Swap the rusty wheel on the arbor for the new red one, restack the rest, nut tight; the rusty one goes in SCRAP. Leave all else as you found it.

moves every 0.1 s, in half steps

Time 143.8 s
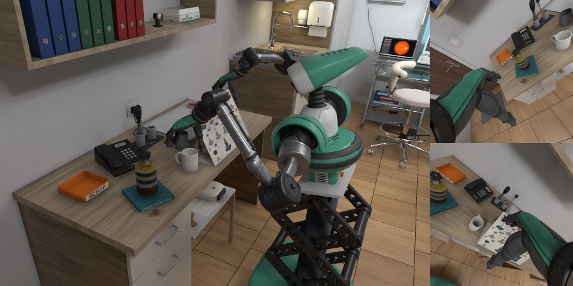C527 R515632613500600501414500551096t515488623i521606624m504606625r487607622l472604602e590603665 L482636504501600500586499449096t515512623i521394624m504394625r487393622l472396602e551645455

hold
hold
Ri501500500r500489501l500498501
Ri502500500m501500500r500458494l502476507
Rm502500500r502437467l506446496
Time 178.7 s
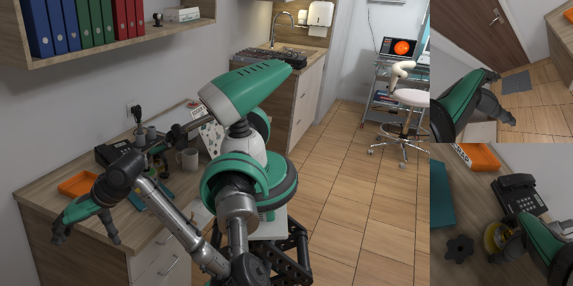C527 R436726618500600500401500514082t516498625i523595626m506595625r490543556l478542551e537643632 L437636395501600500599499485096t515512623i521394624m504394625r487393622l472396602e519645376

Rt500507501i500497500m500496500
Rt500499500i500501500m500501500
Rt500499500i500501500m500501500
Rt500499500i500502500m500502500
Rt500499500i500502500m500503500
Rt500496499i500504500m500508500r500499501l500499501
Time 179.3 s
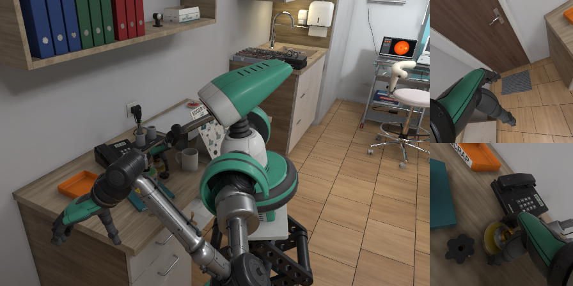C527 R436726618500600500401500514087t516495624i524598625m505597624r490543556l478542551e537643632 L437636395501600500599499485096t515512623i521394624m504394625r487393622l472396602e519645376

Rt500492498i500504500m501512501r500499502
Rt499491498i500505500m501512501r500498506l501498505
Rt499495499i500504499m501509500r500499504l501499504
Rt499500500l501499506
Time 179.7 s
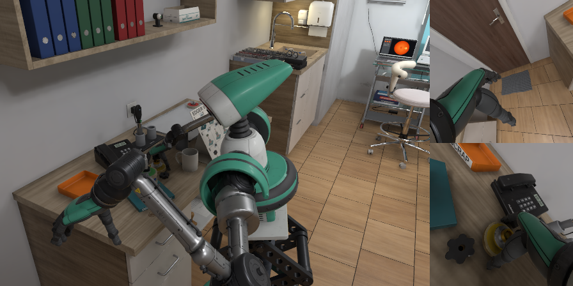C527 R436726618500600500401500514096t515486622i524604625m506610625r490541561l478540555e537644632 L437636395501600500599499485096t515512623i521394624m504394625r487393622l472396602e519645376

Rt500502501r500498503
Ri500502499m501500500r500498503l501499503
Rm501499500r500499503
Rm500498501l500500501
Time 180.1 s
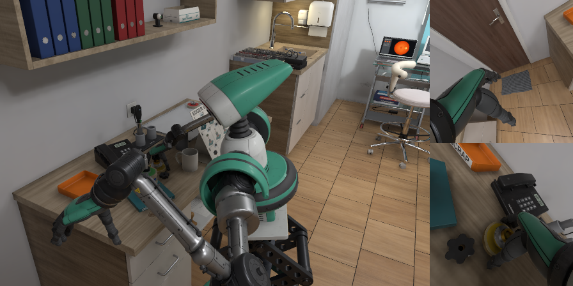C527 R436726618500600500401500514096t515488623i523602625m507611625r490539564l479539559e537644632 L437636395501600500599499485096t515512623i521394624m504394625r487393622l472396602e519645376

Rm500497501
Rm500496501r500501501
Rm500496501r500501501
R501498501m500495501r500501501
R501484501m500495501
R500466497m500495501
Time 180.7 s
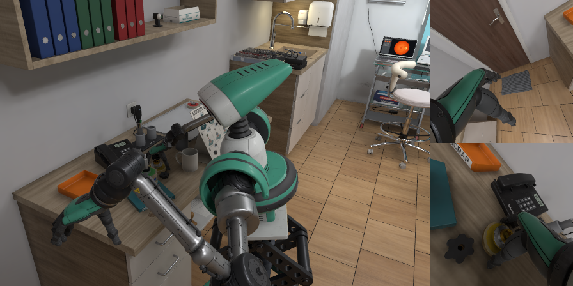C527 R436725618500600500401500514096t515488623i523602626m506606626r490540566l478539560e537643631 L437636395501600500599499485096t515512623i521394624m504394625r487393622l472396602e519645376

R501446486497498500500m500499500
R498432472494496500500m500501500
R495436447489490500500m500502499
R493446425484484501500
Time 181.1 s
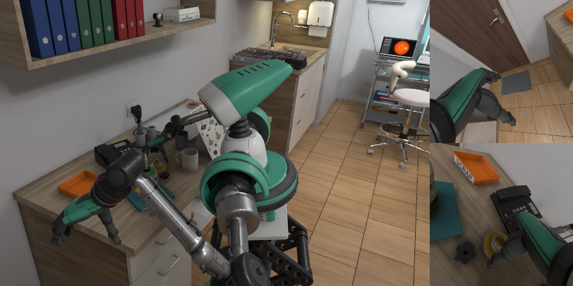C527 R436712611500600495401501511096t515488623i523602626m506606626r490540566l478539560e540642631 L437636395501600500599499485096t515512623i521394624m504394625r487393622l472396602e519645376

R491450413483482499500
R491452410482482498500
R493452409480480499500
R493452409480480499500
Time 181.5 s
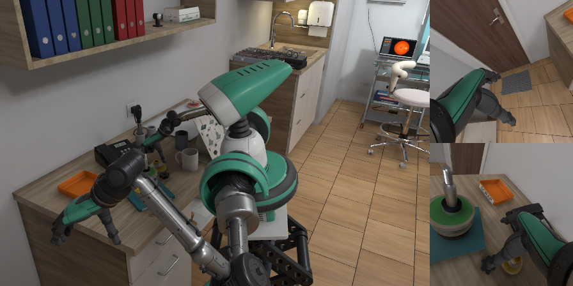C527 R434701591502598482400501497096t515488623i523602626m506607625r490540566l478539560e536641632 L437636395501600500599499485096t515512623i521394624m504394625r487393622l472396602e519645376

R493452409480482499500
R493456409482482501500
R500470414484484501500
R506484421489488500500e469492499
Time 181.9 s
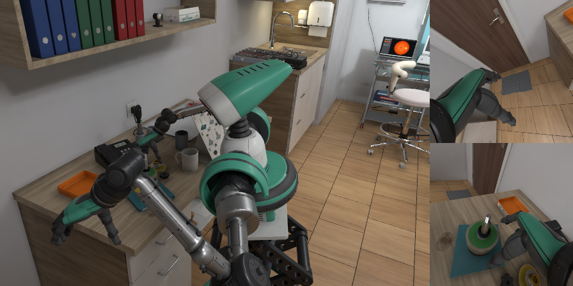C527 R433692571505595470401500483096t515488623i523602626m506607625r490540566l478539560e529641631 L437636395501600500599499485096t515512623i521394624m504394625r487393622l472396602e519645376

R508504441492494500500
R506520465494496500500
R504530483
R500530497
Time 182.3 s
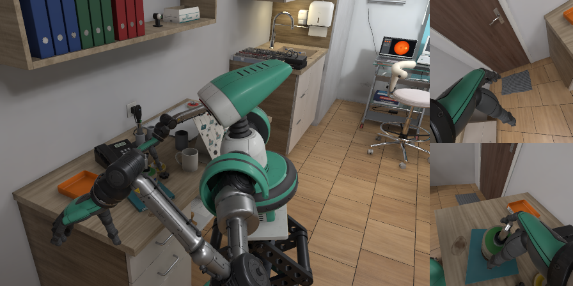C527 R434696562507594467402500480096t515488623i523602626m506607625r490540566l478539560e525640631 L437636395501600500599499485096t515512623i521394624m504394625r487393622l472396602e518645376

R500520500
hold
R500500500
hold
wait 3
